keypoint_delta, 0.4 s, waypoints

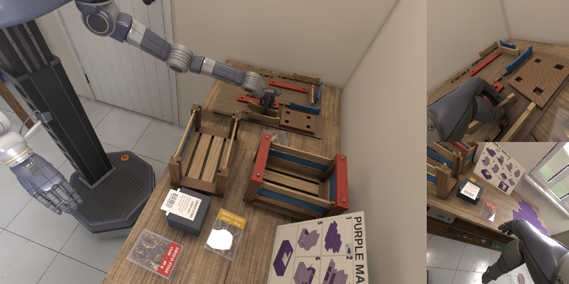R -376 632 307, 0 100 0, 82 0 -57, 96, tips 15 -12 123, 21 106 124, 4 106 125, -13 107 122, -28 104 102. L 315 780 834, 23 97 -12, -59 4 -81, 5, tips 15 -35 125, 21 -56 126, 4 -54 126, -13 -52 122, -28 -53 110. Base. Camera 826, 5 78 62, 100 -6 0

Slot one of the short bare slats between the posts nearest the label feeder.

R500500499 L500480500503500504497500496t501482493i499510496m500504497r501505499l500502500 B500500500
